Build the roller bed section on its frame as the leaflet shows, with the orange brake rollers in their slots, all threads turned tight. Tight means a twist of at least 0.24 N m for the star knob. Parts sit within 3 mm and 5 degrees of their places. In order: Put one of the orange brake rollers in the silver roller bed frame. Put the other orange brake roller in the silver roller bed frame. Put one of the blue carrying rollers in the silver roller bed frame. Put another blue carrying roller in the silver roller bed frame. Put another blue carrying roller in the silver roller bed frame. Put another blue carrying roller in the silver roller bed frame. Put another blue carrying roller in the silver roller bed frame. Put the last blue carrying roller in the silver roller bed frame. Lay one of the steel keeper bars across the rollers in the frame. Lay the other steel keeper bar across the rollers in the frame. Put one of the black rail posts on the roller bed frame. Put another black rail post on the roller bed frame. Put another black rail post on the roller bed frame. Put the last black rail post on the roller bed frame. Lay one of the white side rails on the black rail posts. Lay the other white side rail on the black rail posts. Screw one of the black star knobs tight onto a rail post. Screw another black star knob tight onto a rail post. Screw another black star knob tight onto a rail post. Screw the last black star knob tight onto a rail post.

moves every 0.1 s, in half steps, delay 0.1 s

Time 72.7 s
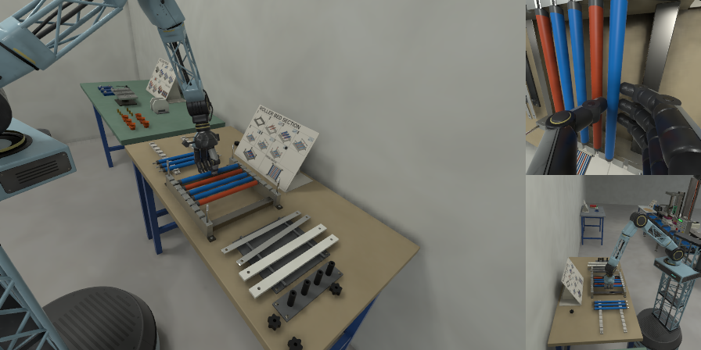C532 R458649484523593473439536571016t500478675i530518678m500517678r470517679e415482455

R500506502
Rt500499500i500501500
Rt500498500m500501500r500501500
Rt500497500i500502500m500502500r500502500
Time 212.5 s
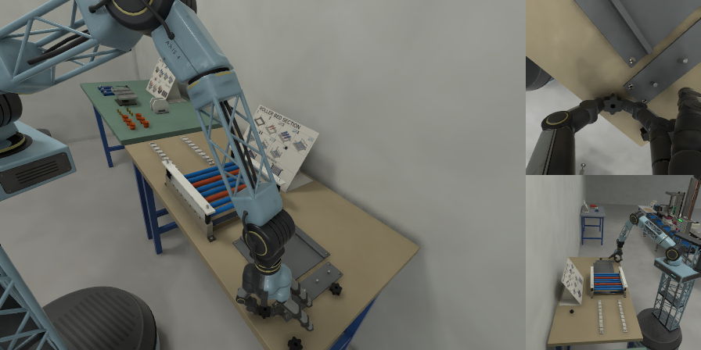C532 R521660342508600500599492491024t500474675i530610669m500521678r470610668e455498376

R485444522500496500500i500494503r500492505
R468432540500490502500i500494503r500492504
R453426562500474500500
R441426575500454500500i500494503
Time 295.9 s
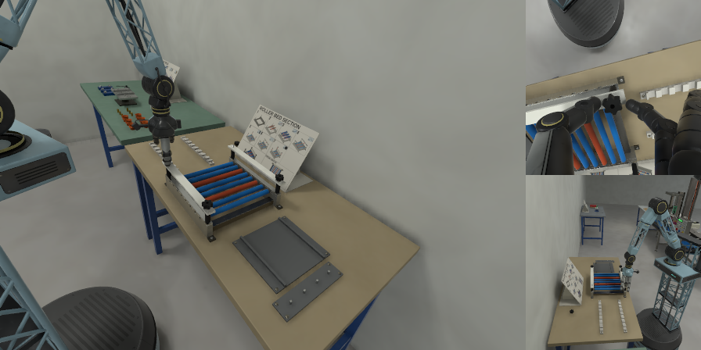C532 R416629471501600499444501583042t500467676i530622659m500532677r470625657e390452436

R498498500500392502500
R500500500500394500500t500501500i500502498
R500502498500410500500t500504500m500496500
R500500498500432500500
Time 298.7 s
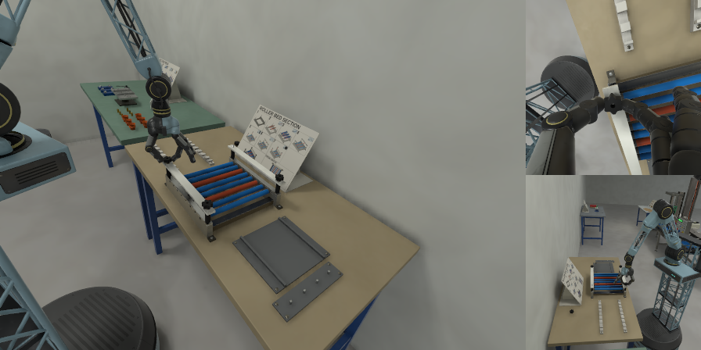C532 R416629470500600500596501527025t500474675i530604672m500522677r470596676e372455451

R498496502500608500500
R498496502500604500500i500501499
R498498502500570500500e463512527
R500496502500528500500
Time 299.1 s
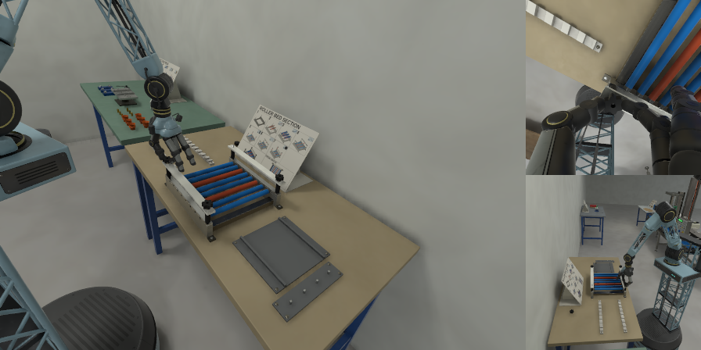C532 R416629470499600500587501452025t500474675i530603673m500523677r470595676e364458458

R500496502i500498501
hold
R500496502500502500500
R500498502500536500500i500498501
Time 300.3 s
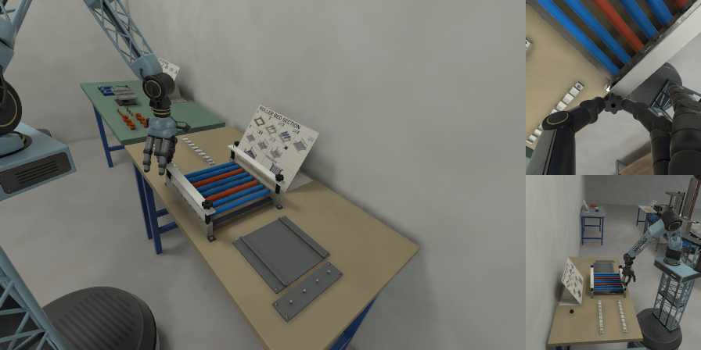C532 R416629470499600500478500403025t500475675i530599675m500523677r470595676e348467471

R498496500500520500500t500502499m500496499
R498496500500496500500t500499500m500501500
hold
Rt500499500
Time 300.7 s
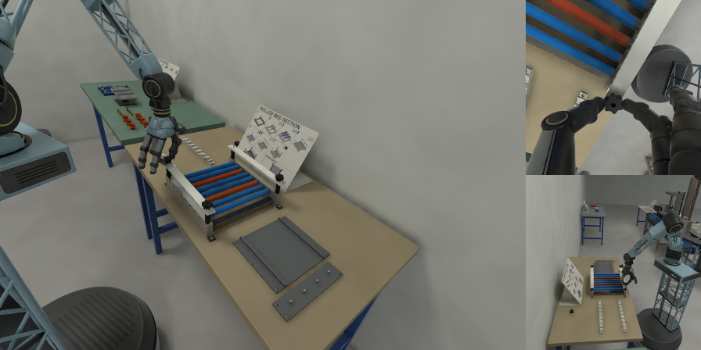C532 R416629470499600500458499409028t500474675i530599675m500525678r470595676e345469473

Rt500499500m500500499
R500500500500490500500t500496500m500503500
R500500500500468500500t500493500i500512493m500506500r500513493
R500500500500444500500t500494500i500515490r500517491e519486483
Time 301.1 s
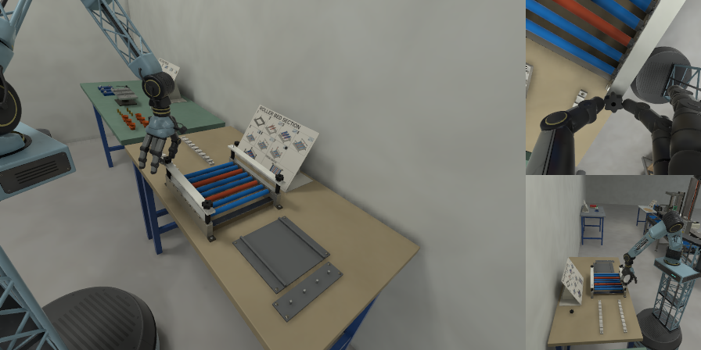C532 R416629470499600500461500408031t500472675i530599675m500526678r470595676e346468472

R502500500500424500500i500515490r500517490
R500500500500410500500i500514490r500516489
R500500498500404500500i500512491r500513490e540474468
R500498498500402502500i500508493r500510492
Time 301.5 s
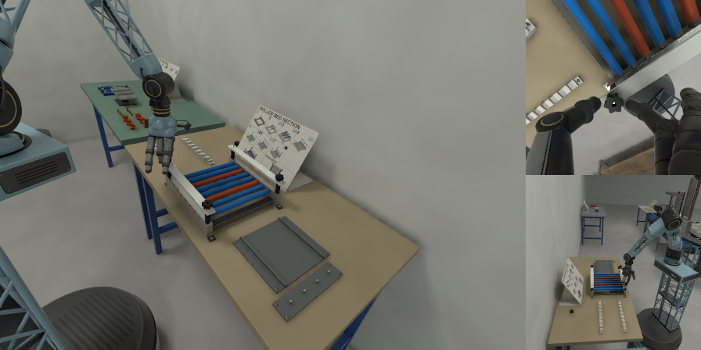C532 R416629471500600499512499401042t500466675i530616664m500531678r470614666e351464468

R500498500500400502500r500506495
R502500500502398500500i500502498e540478468
R500500500502396500500i500503497
R498500500500394500500i500503497
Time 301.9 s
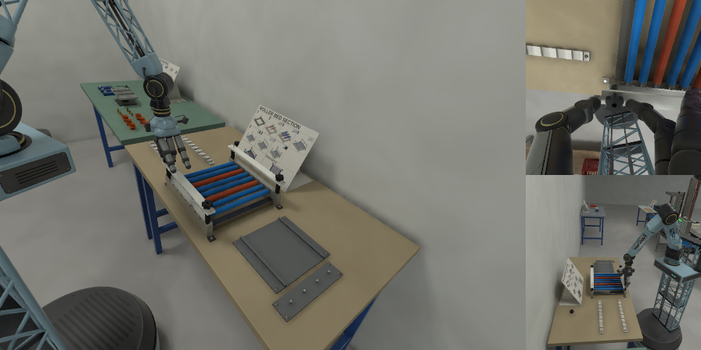C532 R416629470500600500581500441042t500466675i530620661m500532678r470624657e362458459

R500498500500394500500i500505496
R500498498500394500500i500503497
R500500498500392502500
R500500500500392500500i500505496
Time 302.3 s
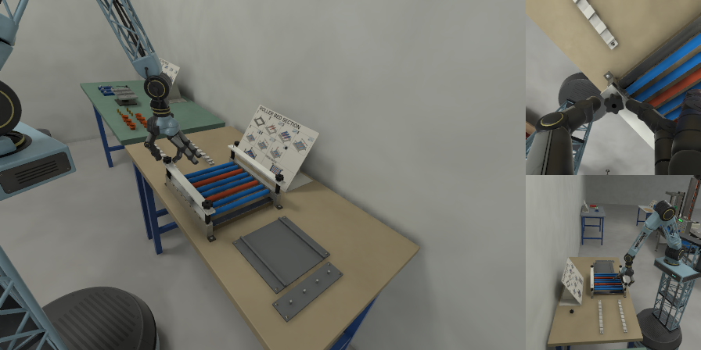C532 R416629470500600499600500505042t500466675i530621661m500532678r470624657e368456454

R500500500500392500500i500503497
R500498500500392500500
R500498500500394500500i500505496
R502500500500394500500i500503497
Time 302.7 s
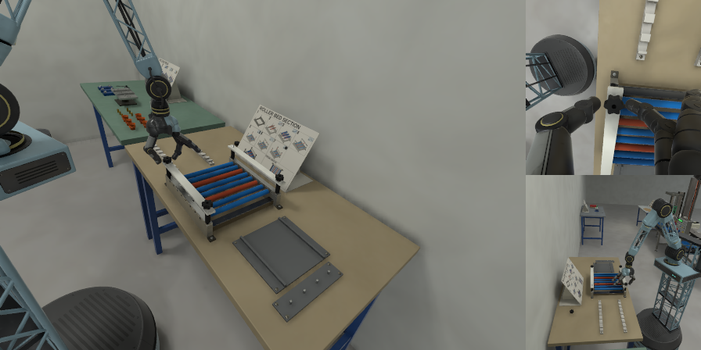C532 R416629470500600499566500575042t500466675i530619662m500532678r470624657e377453447

R500500498498392502500
R500500498498392502500i500505496
R500500500500394500500i500503497e529498475
R500500500502394500500
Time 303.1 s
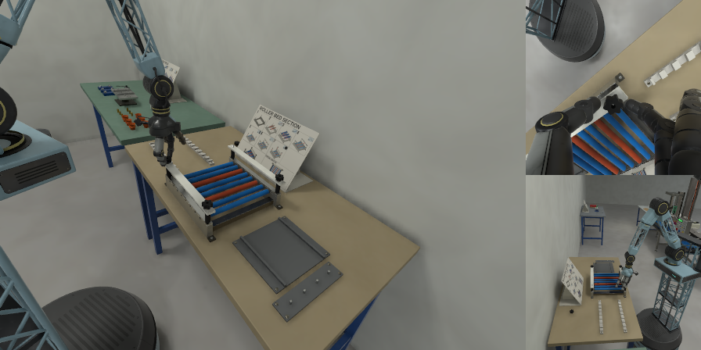C532 R416629470500600499483501599042t500466675i530620661m500532678r470624657e386452440

R500500500500392500500i500505496
R502500500500392500500i500503497
R500500500500392502500
R498500500500394502500i500505496
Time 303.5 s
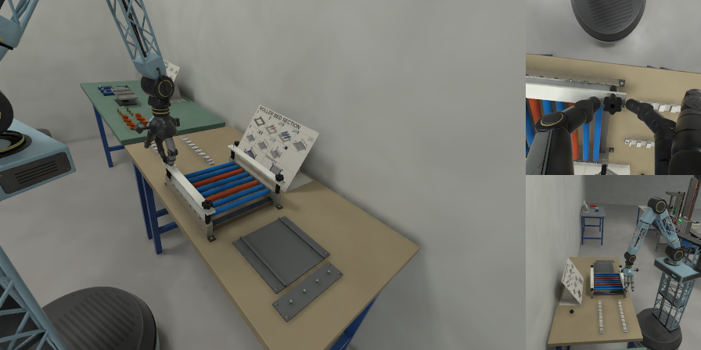C532 R416629471501600500418501557042t500466675i530620662m500532678r470624657e393452433

R500500500500408500500t500503500m500496500e526502478
R500500500500428500500t500504500
R498500500500456500500m500496500
R502500500500482500500t500504500m500496500
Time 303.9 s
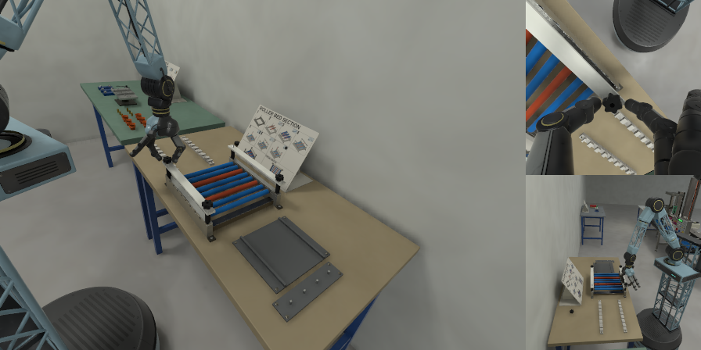C532 R416629471500600500400500504038t500468675i530622659m500529678r470624657e397453430

R500500500t500504500m500496500
Rt500504500m500496500
Rt500499500m500496500
Rt500499500m500496500
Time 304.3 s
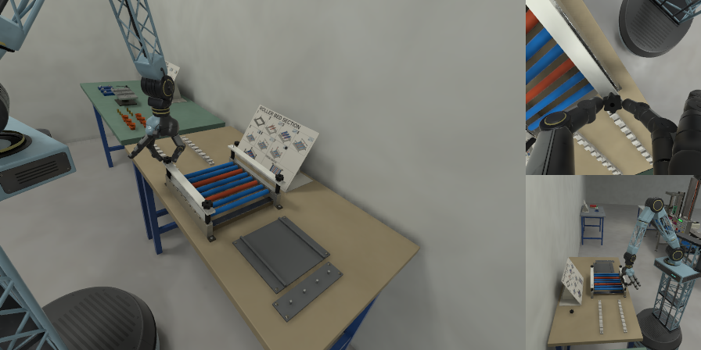C532 R416629471500600500400500495030t500471676i530623659m500524678r470624657e398453429

R500500500500518500500t500501500m500499500
R500500500500540500500t500511497i500499500m500486495r500497503
R500500500500540500500t500520494i500496503m500474489r500493506
Rt500525491i500493506m500466484
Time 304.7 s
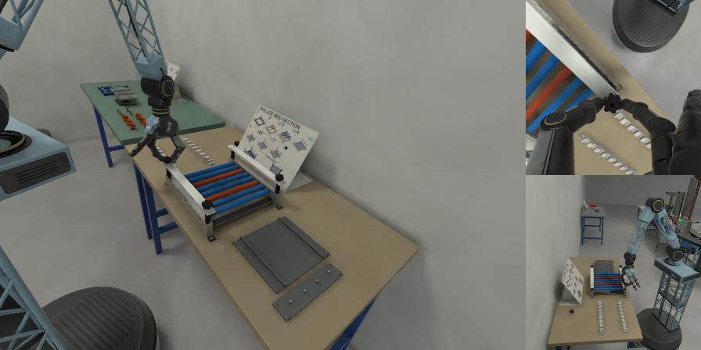C532 R416629471500600500401500513027t500472676i530621661m500522678r470623658e397453430

Ri500493505r500492506
Rt500524491i500495504m500466484r500492506
R500498500500502500500i500495503r500492506
R500498500500532500500i500494504r500492505
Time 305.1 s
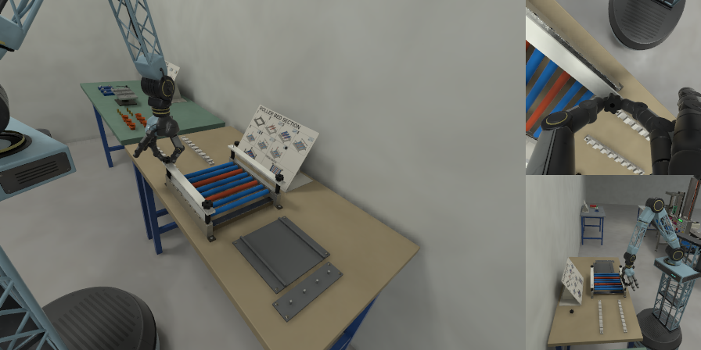C532 R416629471500600500402500517025t500473675i530612668m500522677r470614666e396453431

R500498500500574500500r500492505
R498498500500602500500i500494503r500492505
R498498500500610500500i500496502r500492505
R500498500500610500500i500496502r500493504e458498532
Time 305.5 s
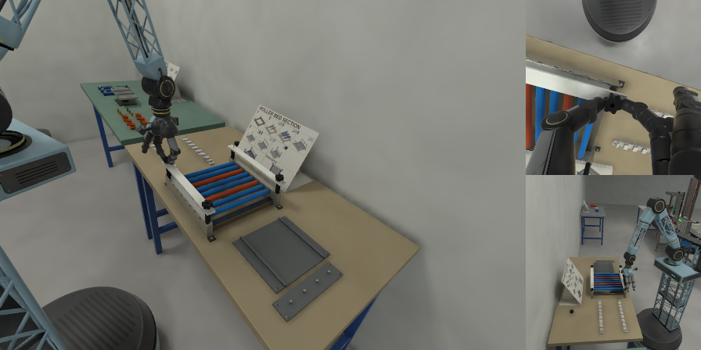C532 R416629471500600500425500566025t500473676i530604672m500522677r470604672e393452434

R500498500500610500500i500495502r500496502
R498498500500610498500
R498498500500610498500i500495502r500498500
R498498500500610500500i500495502r500498501
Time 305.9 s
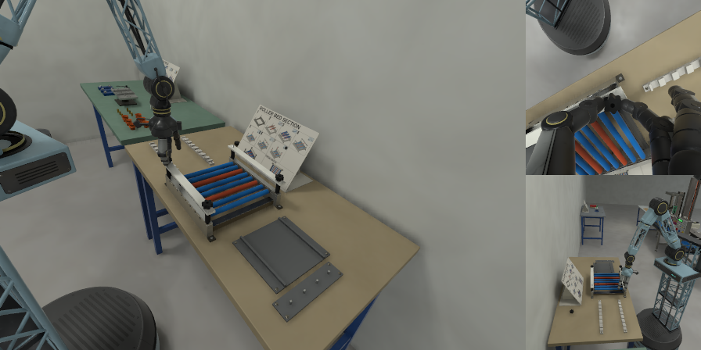C532 R416629471500600500505500600025t500473675i530598675m500522677r470598675e383453442

R498498500500610500500
R498498500500610500500r500497501
R498498500500610500500
R498498500500608500500
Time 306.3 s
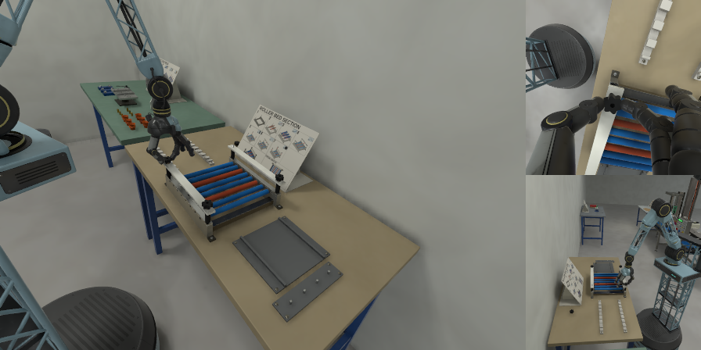C532 R416629471500600500568500573025t500473675i530595676m500522677r470596676e378454446

R498498500500608500500
R498498500500610500500e451512538
R498498500500610500500
R496498501498610500500
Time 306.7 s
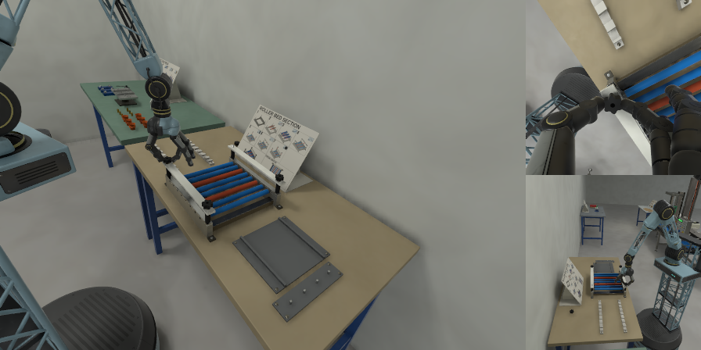C532 R416629470499600500600501502025t500474675i530595676m500522677r470594676e370456453

R496498501498610500500
R498498500500608500500
R498498500500606500500
R498498500500604500500
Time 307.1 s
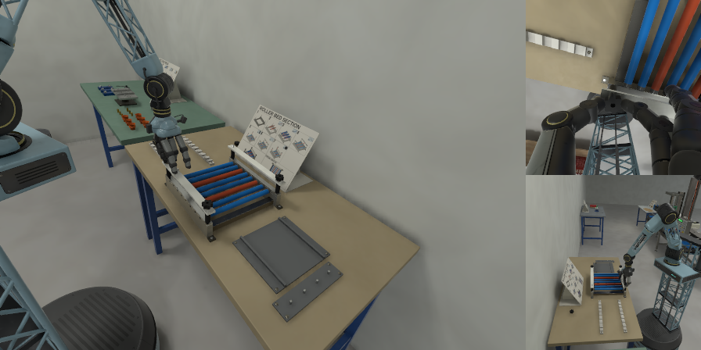C532 R416629470499600500572500430025t500474675i530595676m500522678r470594676e361459460

R498498502500600500500
R498498500500598500500e454524533
R496496501500596500500
R497496503500592500500
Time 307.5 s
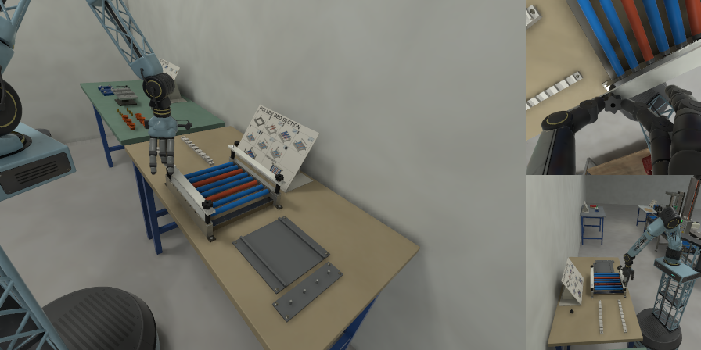C532 R416629470499600500507500400025t500474675i530595676m500522678r470594676e352464467

R498498502500580500500
R498498500500560500500t500516494m500474489
Rt500505499m500492498
R498496500502500500500t500499500m500500501
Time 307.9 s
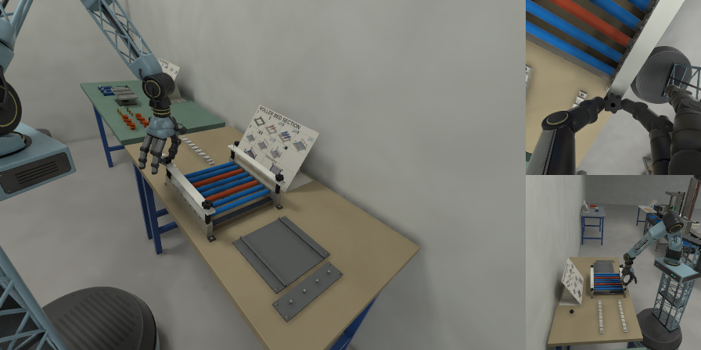C532 R416629470499600500456499410025t500474675i530595676m500523678r470594676e345469473

Rm500501500
R498498500500494500500
Rt500499500m500500499
R500500500500492500500t500497499m500502499e497502503
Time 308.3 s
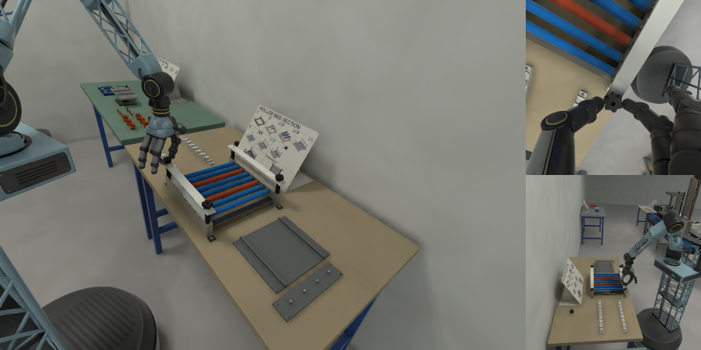C532 R416629470499600500459500409030t500472676i530595676m500525679r470594676e345468472

R500500500500472500500t500493500i500511494m500507499r500511494
R500500500500450500500t500494500i500520489m500507499r500520489
R502500500500428500500t500496500i500520488m500505500r500520489
R502500498500412500500i500515490r500515490
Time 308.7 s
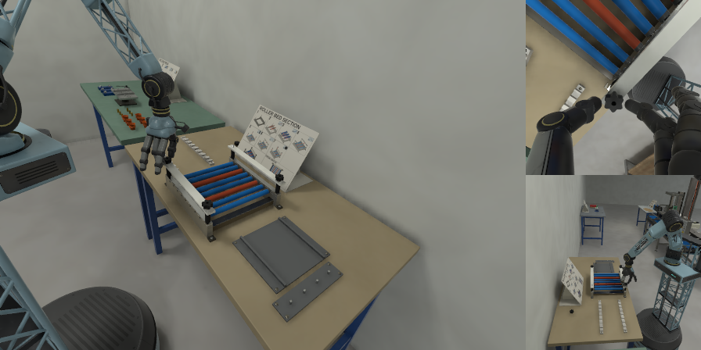C532 R416629471499600500483500401041t500467676i530608669m500531678r470608669e346467471

R500500498500404500500i500512491r500512491
R498500500500402500500r500509493
R500498500500402500500i500506495m500499500r500506495e536478471
R500498500500400500500r500502498
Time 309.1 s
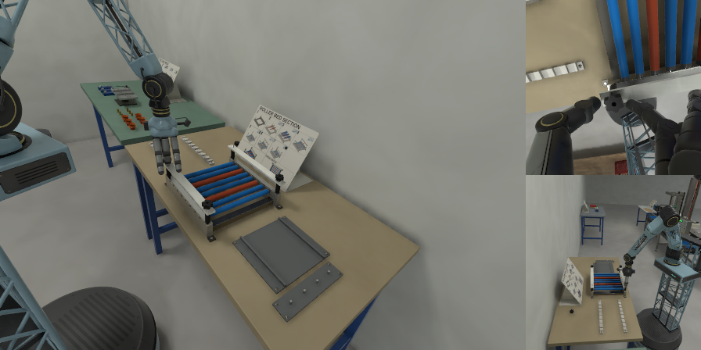C532 R416629470500600500558500419043t500466676i530623659m500532678r470624658e357461463

R500500500500396502500r500501499
R500500500500394502500i500501499r500503497
R502500500500392500500r500504496
R500498500500392500500
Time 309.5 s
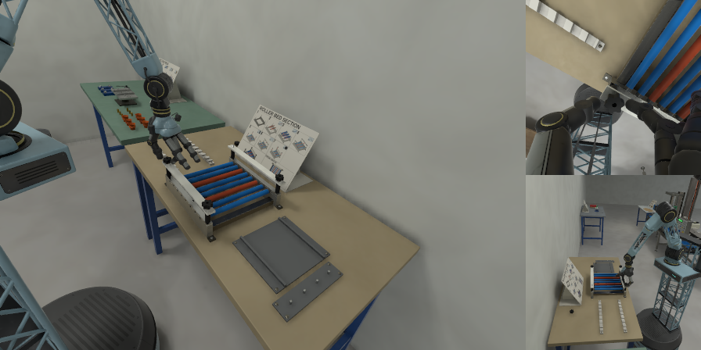C532 R416629470499600499596501472042t500466676i530624657m500531678r470622659e364458458

R498498498500392500500
R500498500500394502500r500504496e536488467
R500500498500394502500r500503497
R500500500500392500500
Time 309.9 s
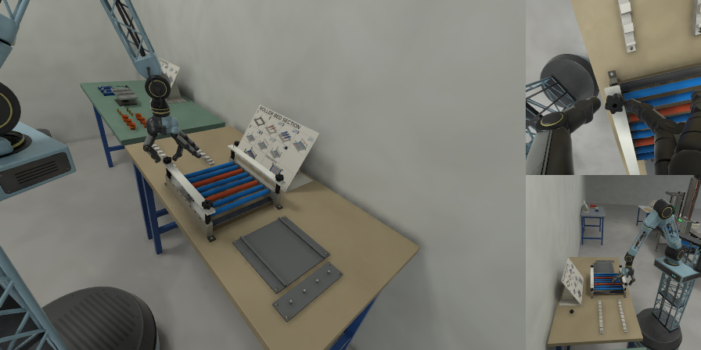C532 R416629470500600499587501549042t500466676i530624657m500531678r470622660e372454451

R500500500500392500500
R500500500500392500500
R502500500500416500500
R500500500500458502500r500503497
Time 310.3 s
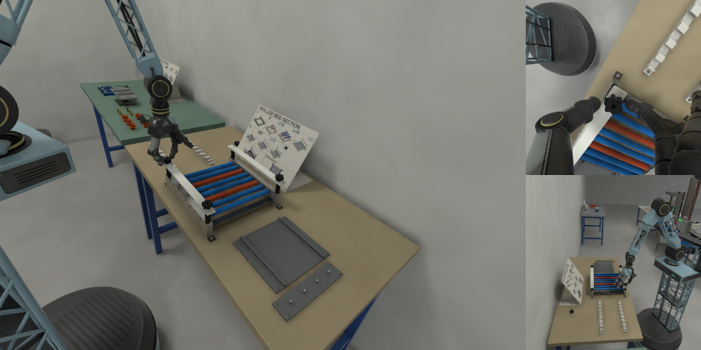C532 R416629471501600499527501596042t500466676i530624657m500531678r470621660e379453445

hold
R500500500
Rr500503497
R500500498500478500500
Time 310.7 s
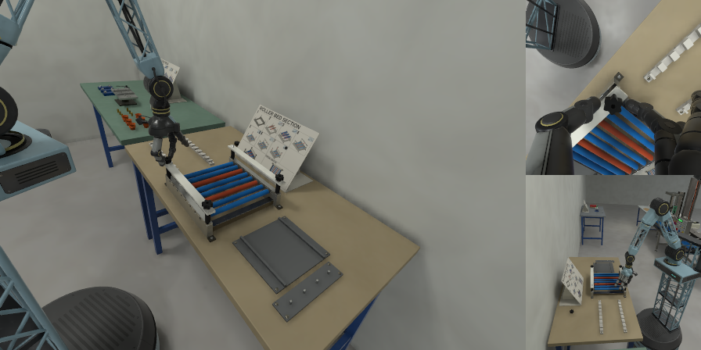C532 R416629470500600499518501598042t500466676i530624657m500531678r470620661e382453443

R500500500500436500500r500503497
R500500500500404500500r500503497
R500498500500392500500r500503497e527498475
R500498500500392500500r500507494
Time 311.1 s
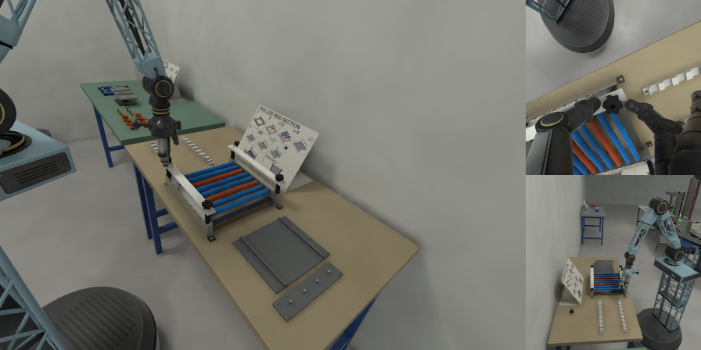C532 R416629470500600499468501595042t500466676i530624657m500531678r470618663e385452440

R500500500500392500500
R500500500500392500500r500507494
R500500500500392502500
R500500500500404502500t500503500m500497500
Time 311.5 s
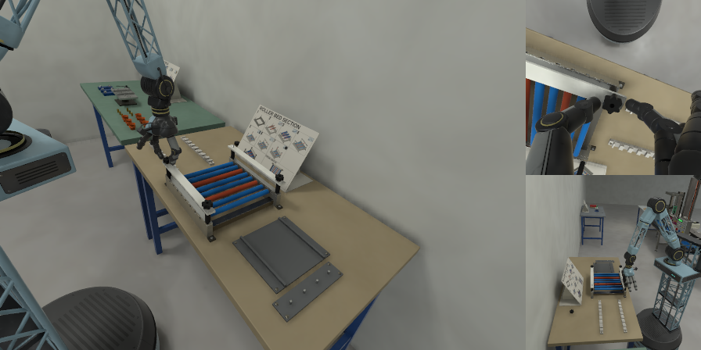C532 R415629471500600499406500535042t500466676i530624657m500531678r470625657e394452433

R502500500500422500500t500504500m500496500
R500500500502450500500m500496500
R498500500500478500500t500504500m500496500
Rt500504500m500496500
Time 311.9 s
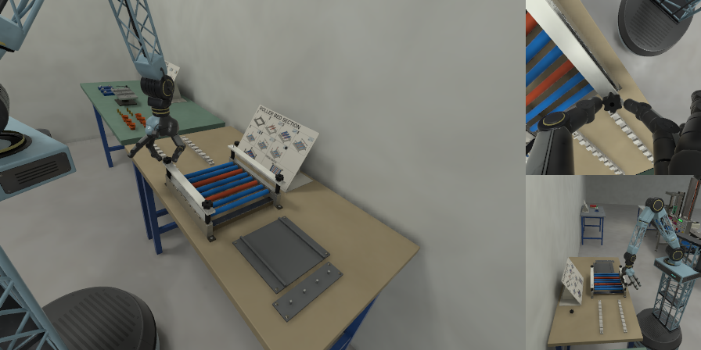C532 R415629471500600500400500496035t500469675i530624657m500528678r470625657e398453429

Rt500499500m500496500
Rm500496500
Rm500496500
R500500500500514500500m500496500
R500500500500536500500t500503499m500495498
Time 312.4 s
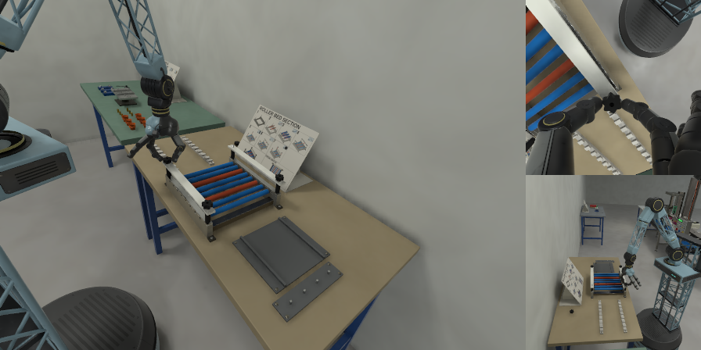C532 R415629471500600500400500495031t500469676i530624657m500523678r470625657e398453429

R500500500502566500500t500513496i500495504m500482493r500497503e476496520
R500500500502592500500t500521493i500493506m500470486r500493506
R500500502500606500500t500523492i500492506m500467484r500491508
R500498500500610500500t500523492i500492506m500467484r500492507
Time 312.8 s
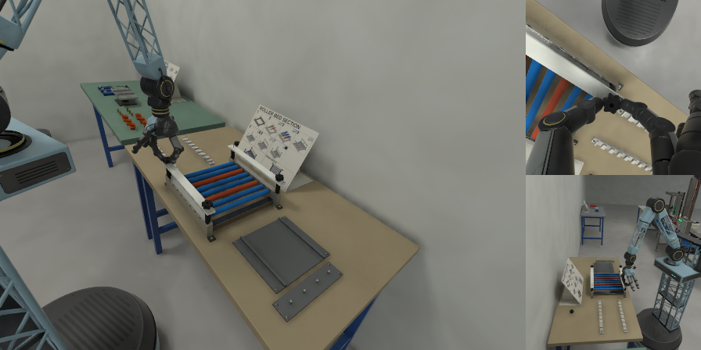C532 R415629471500600500408500538027t500471675i530621660m500521677r470622659e394452433

R500498500500610500500i500492506r500492506
R500498500500610500500i500492505r500492506
R500498500498610500500i500492505r500494504
R500498498500610500500i500492505r500495504e458502532
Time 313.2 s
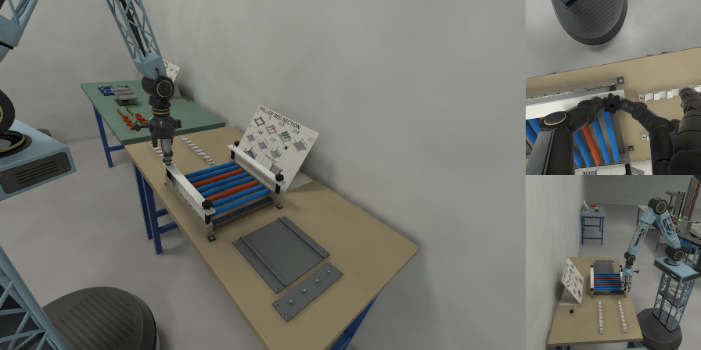C532 R416629471500600500463500593026t500472675i530611667m500521677r470612667e387452439

R500498498500610500500i500492504r500497502
R500498498500610500500i500492504r500498501
R498498498498610500500i500493504m500466484r500499500
R498498498498610500500
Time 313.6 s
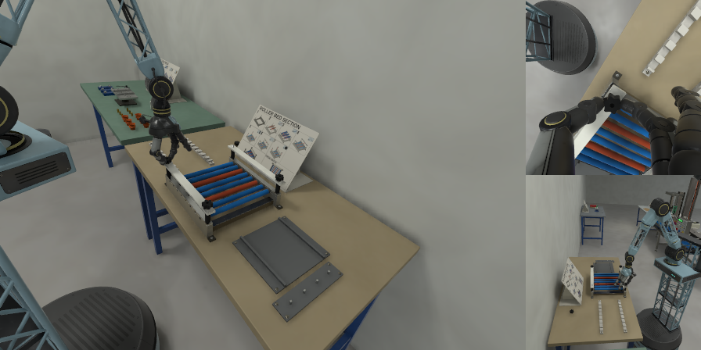C532 R416629471500600500542500591026t500472675i530602672m500521677r470606672e380453445

R498498498500610500500i500496503
R495498497500610500500i500496502
R496498499498612500500
R496498499498612500500e448516541
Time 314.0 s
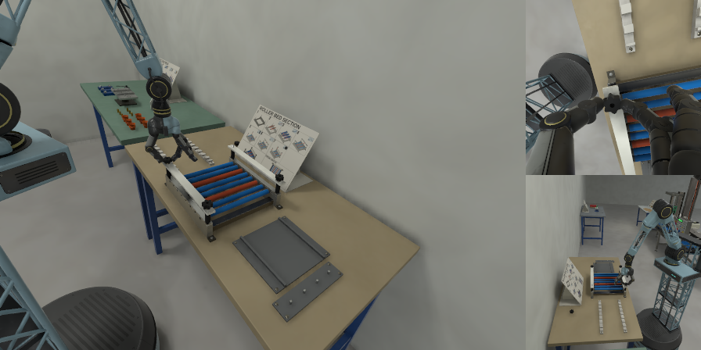C532 R417629471500600500594500534026t500472675i530597676m500522677r470601674e372455451

R496498499500612500500
R496498499500610500500
R494500493498608502500
R489500488498606502500
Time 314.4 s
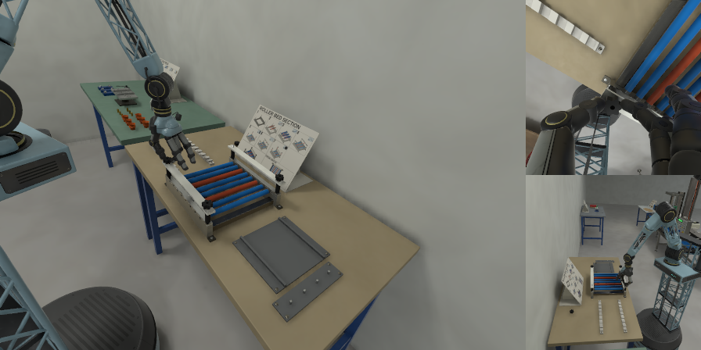C532 R417629472500600500590500457024t500475674i530595676m500522678r470601674e363458458

R487500487498604502500e451524538
R488500492498602500500
R491500496498600500500
R491502498500588502500
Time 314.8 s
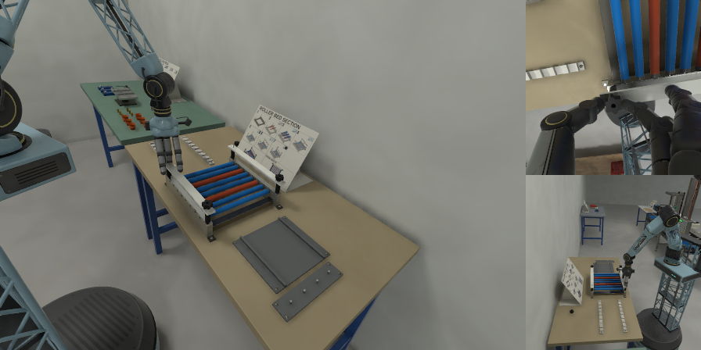C532 R417629471500600500530500405026t500474675i530595676m500523678r470601674e352464467

R485502497500568502500
R479502499498540502500
hold
hold
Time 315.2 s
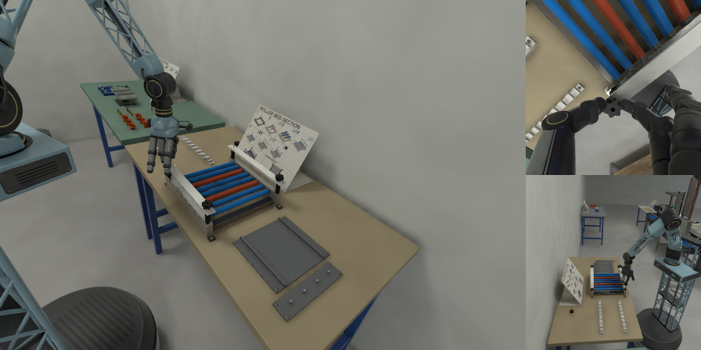C532 R419629470501600501490501400022t500476674i530595676m500521678r470601674e349466470

R476502503
hold
hold
R476502501t500509497m500482493r500503498
Rt500499500m500499500r500501500
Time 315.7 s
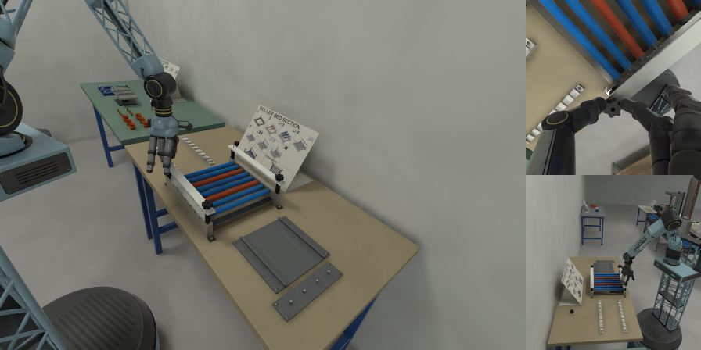C532 R419629470501600500490500400022t500476674i530595676m500522678r470601674e349466470

Rm500501500
hold
Rt500500499m500498499
R500502498t500499500i500502499m500499499r500501499
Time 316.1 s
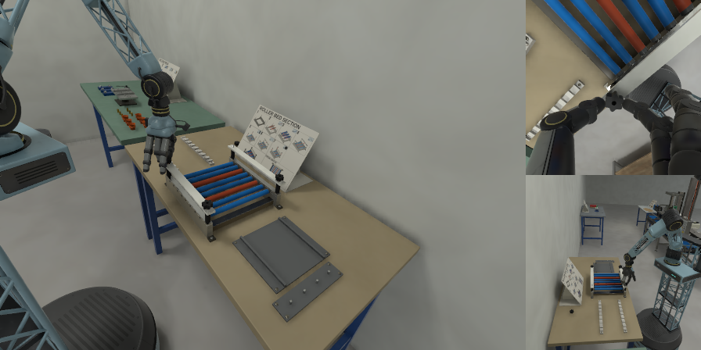C532 R416629471500600500489500401028t500474674i530595676m500525679r470602674e348466470

R500502498t500495500i500507497m500504499r500505497
Rt500489501i500518490m500510499r500514491
Rt500487502i500520488r500517488
Rt500492501i500518488m500505500r500514490
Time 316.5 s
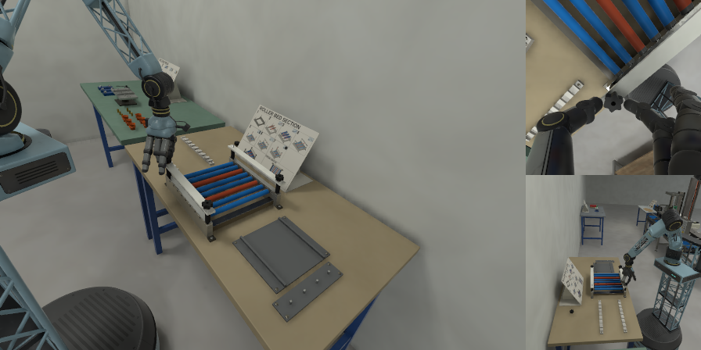C532 R416629470499600500489500401040t500468675i530606671m500531678r470610669e348466470

Rt500498501i500513490r500509493
Rt500502500i500509493r500507494
Ri500506495
hold
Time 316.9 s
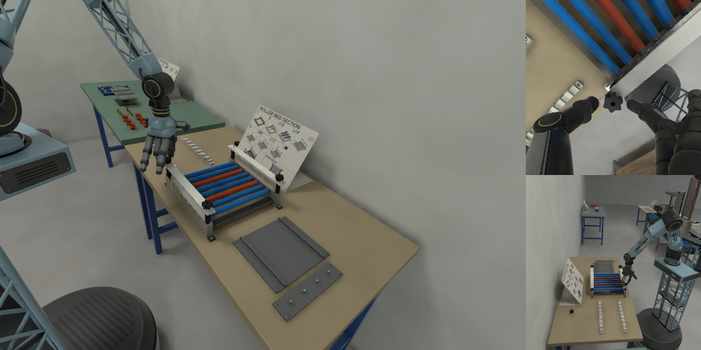C532 R416629470499600500489500401047t500463676i530622659m500534678r470622660e348466470

Rr500502498
Ri500501499
hold
Rr500502498
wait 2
R500484500
R500466500
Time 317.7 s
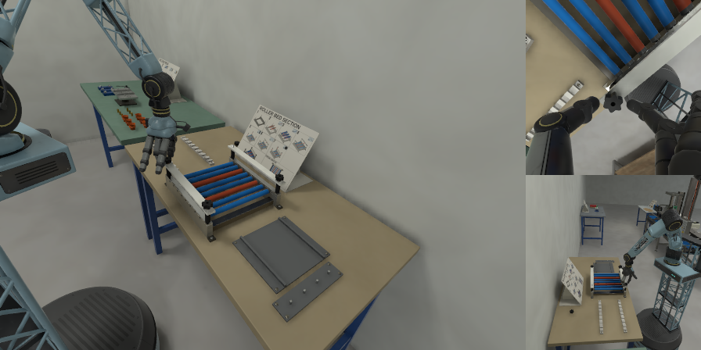C532 R416629470499600500489500401046t500464676i530625657m500534678r470623659e348466470

R498444500e465472471
R500436500e461470466
R500444500e468474468
R500462500e479482478
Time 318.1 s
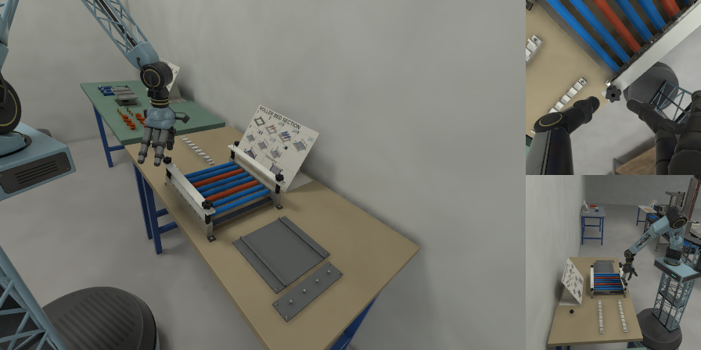C532 R416617470500600500489500401046t500464676i530625657m500533678r470623659e341460462

R500482500e490492490
Re498498498
hold
hold
